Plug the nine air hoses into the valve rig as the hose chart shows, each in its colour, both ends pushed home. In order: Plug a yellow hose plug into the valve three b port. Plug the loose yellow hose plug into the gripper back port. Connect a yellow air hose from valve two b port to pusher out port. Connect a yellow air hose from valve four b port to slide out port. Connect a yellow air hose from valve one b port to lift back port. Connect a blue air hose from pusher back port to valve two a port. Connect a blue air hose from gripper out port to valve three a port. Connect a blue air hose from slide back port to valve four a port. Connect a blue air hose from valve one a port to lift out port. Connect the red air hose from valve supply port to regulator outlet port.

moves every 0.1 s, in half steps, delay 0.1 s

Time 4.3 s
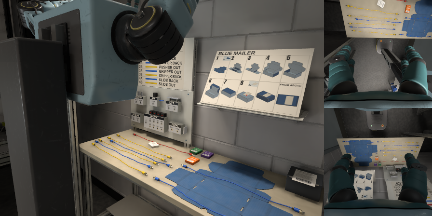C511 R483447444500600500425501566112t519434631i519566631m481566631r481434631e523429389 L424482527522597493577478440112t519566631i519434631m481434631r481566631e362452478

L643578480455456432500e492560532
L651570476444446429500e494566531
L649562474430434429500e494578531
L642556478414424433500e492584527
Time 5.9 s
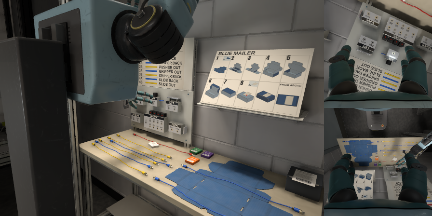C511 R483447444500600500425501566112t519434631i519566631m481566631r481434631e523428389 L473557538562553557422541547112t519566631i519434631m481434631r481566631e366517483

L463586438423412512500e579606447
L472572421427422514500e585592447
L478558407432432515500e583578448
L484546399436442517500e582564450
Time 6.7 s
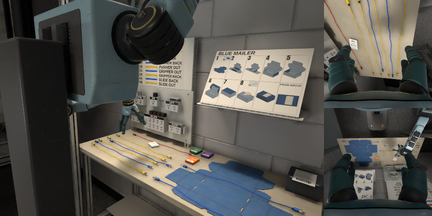C511 R483447443500600500425501566112t519434631i519566631m481566631r481434631e522429389 L462583510509598519423519439112t519566631i519434631m481434631r481566631e391546465

L499500443473484512500e539514480
L500498462483490508500
L499498479490494504500
hold
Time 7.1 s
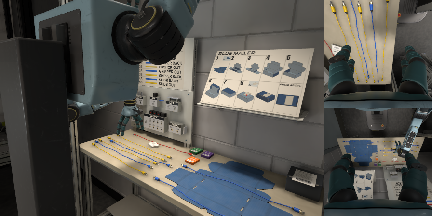C511 R483447443500600500425501566112t519434631i519566631m481566631r481434631e522429389 L461584500501600502430502429112t519566631i519434631m481434631r481566631e398549461

hold
hold
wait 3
L499498496
hold
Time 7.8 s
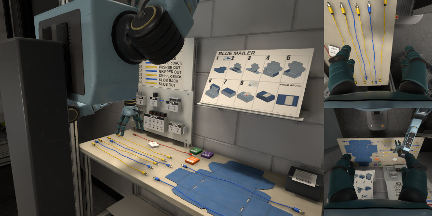C511 R483447443500600500425500566112t519434631i519566631m481566631r481434631e522429389 L461584499500600500431500428112t519566631i519434631m481434631r481566631e399550460

hold
L500498497
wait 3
R500504500
R504512507
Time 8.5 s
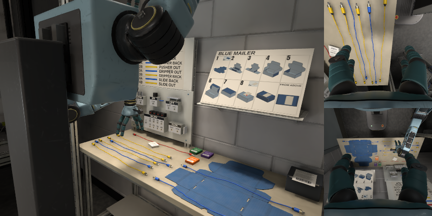C511 R483447443500600500425500566112t519434631i519566631m481566631r481434631e522429389 L461584499500600500431500428112t519566631i519434631m481434631r481566631e398550460

R509526519500500503500e516522523
R515540530498500504500e527534535
R517554541498500507500e534548545
R520568550500500508500e538558549
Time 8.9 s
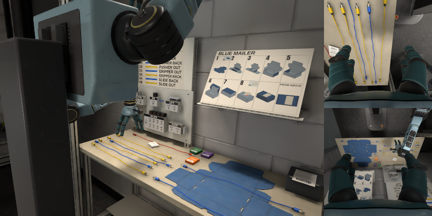C511 R485452448499600499425500566112t519434631i519566631m481566631r481434631e525432393 L461583498500600500431500428112t519566631i519434631m481434631r481566631e398550460

R518582557501500510500e542574553
R517596561502500514500e544590558
R513608563504502516500e544606558
R508618564505504520500e541626558
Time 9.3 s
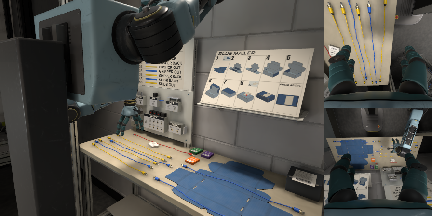C511 R488467459491600499425494566112t519434631i519566631m481566631r481434631e532444402 L461584499500600500431500428112t519566631i519434631m481434631r481566631e398550460

R503624564508506523500e537640550
R497630561509510527500e530652540
R490632556512514530500e522662526
R487632551512518533500e509672516 Le504506504
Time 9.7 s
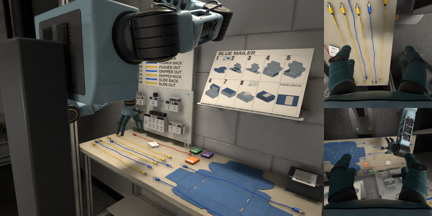C511 R488490471477597503430481569112t519434631i519566631m481566631r481434631e538467411 L461584499500600500431500428112t519566631i519434631m481434631r481566631e398550460

R486628546513524534500e494674506
R486626541512530536500e482674490
R491624534510536534500e470670474
R508640526501550527500e460662458
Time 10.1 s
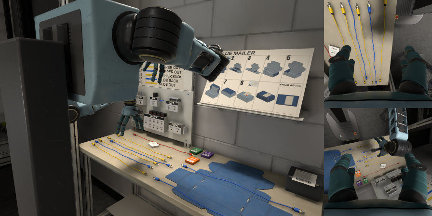C511 R485513480458590515447463576112t519434631i519566631m481566631r481434631e538498413 L461584499500600500431500428112t519566631i519434631m481434631r481566631e398550460

R543676514483576511500e456650442
R575716492462600495500e455636427
R592736463449612485500e455620418
R587730434448608477500e453602415
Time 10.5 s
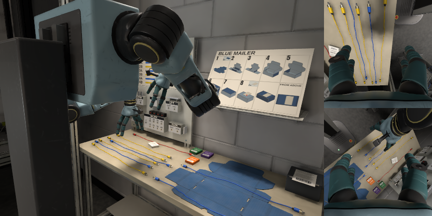C511 R493545483462590523491472596112t519434631i519566631m481566631r481434631e531525404 L461584499500600500431500428112t519566631i519434631m481434631r481566631e398550460

R572706413453598473500e454584417
R556676402458584471500e455568424
R542644402465570472500e458552432
R531612413471556475500e463538444
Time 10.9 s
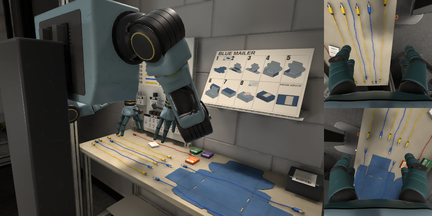C511 R507581468486598511545496589112t519434631i519566631m481566631r481434631e523542389 L461584498500600500431500428112t519566631i519434631m481434631r481566631e398550460

R522582427478542480500e473526457
R514554448485528484500e481516471
R509530469
R503512486
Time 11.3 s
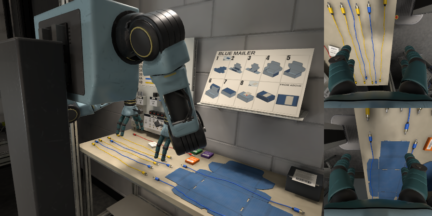C511 R511595456499600501565500576112t519434631i519566631m481566631r481434631e517547380 L461584498500600500431500428112t519566631i519434631m481434631r481566631e398550460

hold
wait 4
R499498496
hold
R499498496
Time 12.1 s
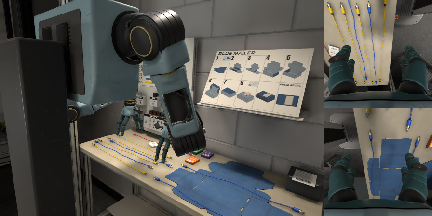C511 R511596455500600500566500575112t519434631i519566631m481566631r481434631e517548379 L461584498500600500431500428112t519566631i519434631m481434631r481566631e398550460

hold
hold
R500506500501502501500t500511500i500490500m500490500r500510500 L475516526499500499500t500489500i500511500m500511500r500489500
R500514500504502504500t500512500i500488500m500488500r500512500 L449534557497500497500t500488500i500512500m500512500r500488500
R501522501506502506500t500511500i500489500m500489500r500511500 L423552584494500494500t500489500i500511500m500511500r500489500
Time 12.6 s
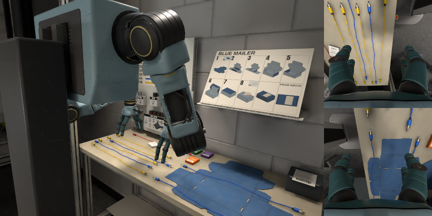C511 R511596455500600500566500575111t519437632i519564631m481564631r481436631e517548379 L461584500500600500431500428111t519563631i519436631m481436631r481564631e398549460

R500524503506500506500t500511499i500490499m500490499r500510499 L410560597494500494500t500489499i500511499m500511499r500490499
R501524501507500504500t500511500i500489500m500489500r500511500 L405564604494500494500t500489500i500511500m500511500r500489500
R501522501507500504500t500511500i500489500m500489500r500511500 L407564602496500493500t500489500i500511500m500511500r500489500
R503520500506500506500t500512500i500488500m500488500r500512500 L417556593496500493500t500488500i500512500m500512500r500488500
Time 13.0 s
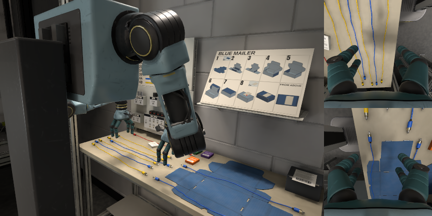C511 R511600456496600503566500575081t519453631i519549631m481549631r481451631e517548377 L446595516503600495431499428080t519547631i519451631m481451631r481549631e390546464

R501518499506500506500t500512500i500489500m500489500r500511500 L430546577t500488500i500511500m500511500r500489500
R500512497t500512500i500489500m500489500r500511500 L455526548500500497500t500488500i500511500m500511500r500489500
R500506497t500512500i500488500m500488500r500512500 L478512521t500488500i500512500m500512500r500488500
Rt500512500i500488500m500488500r500512500 Lt500488500i500512500m500512500r500488500
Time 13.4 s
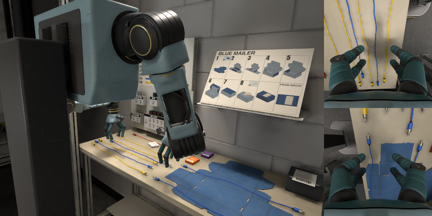C511 R511604456493600506567500575053t519467631i519536631m481536631r481464631e516549376 L433604531507599492431499428053t519533631i519464631m481464631r481536631e389543470

Rt500512500i500488500m500488500r500512500 Lt500488500i500512500m500512500r500488500
Rt500506500i500487500m500487500r500513500 Lt500494500i500513500m500513500r500487500
Rt500506500i500494500m500494500r500506500 Lt500494500i500506500m500506500r500494500
Ri500494500m500494500r500506500 Li500506500m500506500r500494500
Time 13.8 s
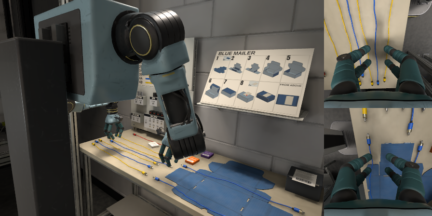C511 R511604456493600507566500575025t519481631i519522632m481522632r481478632e516549376 L432604531507600493431500428025t519519631i519478631m481478631r481522632e388543470

Rt500504499i500495498m500495498r500505498 L501498499t500496499i500505498m500505498r500495498e521512491
Rt500501500i500497500m500497500r500503500 Lt500499500i500503500m500503500r500497500e542522480
Ri500498500m500498500r500502500 Lr500498500e556528472
Le563526471
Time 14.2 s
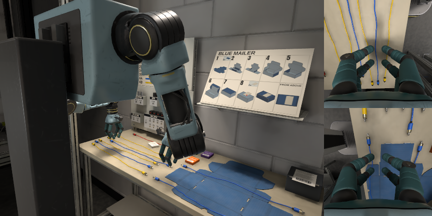C511 R511604456493600506566500575015t519485631i519516631m481516631r481484631e516549376 L433604532507599493431500428015t519515631i519484631m481484631r481516631e391545468

hold
Le530510488
hold
hold
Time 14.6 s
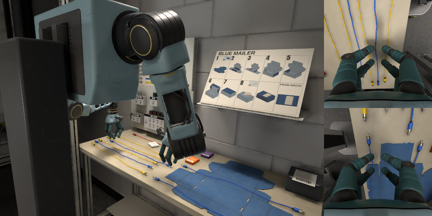C511 R511604456493600507567500575015t519484631i519516631m481516631r481484631e516549376 L433604532507599493431500428015t519516631i519484631m481484631r481516631e399548464

hold
hold
B502502500
B508507500
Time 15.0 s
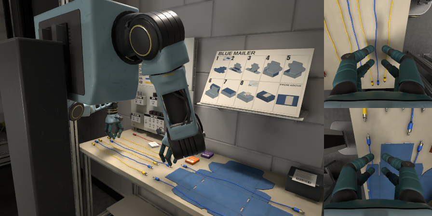C511 R511604456493600507566500575015t519484631i519516631m481516631r481484631e516549376 L433604532507600493431500428015t519516631i519484631m481484631r481516631e400549464

B517516500
B527525500
B535532500
B541538500
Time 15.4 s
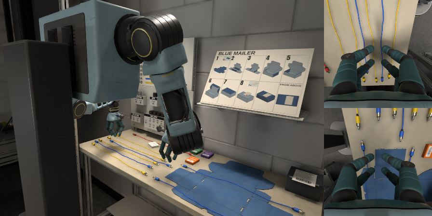C511 R511604467493599507567499575015t519484631i519516631m481516631r481484631e516549385 L433603542507600494431500428015t519516631i519484631m481484631r481516631e400548473

B545542500
B546543500
B546543500
B543541500
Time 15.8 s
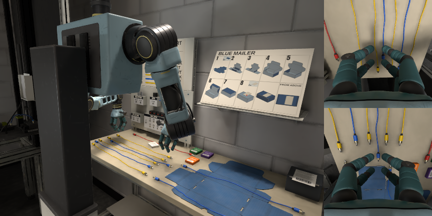C511 R510604495493600506567500575015t519484631i519516631m481516631r481484631e516549411 L432604570507600493431500428015t519516631i519484631m481484631r481516631e399548499

B539536500
B532529500
B524522500
B514513500
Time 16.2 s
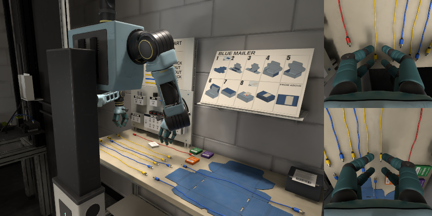C511 R509604516493600506566500575015t519484631i519516631m481516631r481484631e515549433 L431605592507599493431500428015t519516631i519484631m481484631r481515631e398549521

hold
L499494490
hold
hold
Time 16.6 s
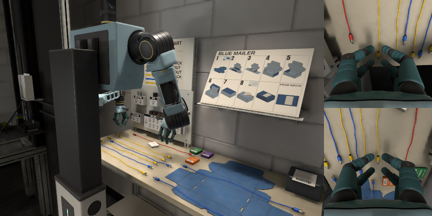C511 R509604518493600507567500575015t519484631i519516631m481516631r481484631e515549438 L431604593507600493431500428015t519516631i519484631m481484631r481515631e398549526

hold
hold
hold
hold
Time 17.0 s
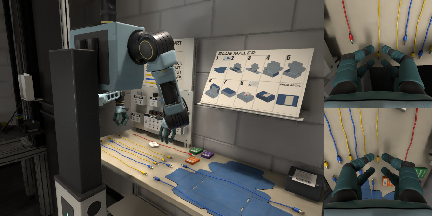C511 R509604519493600506566500575015t519484631i519516631m481516631r481484631e515549438 L431604594507600493431500428015t519516631i519484631m481484631r481515631e398548526

hold
hold
hold
hold
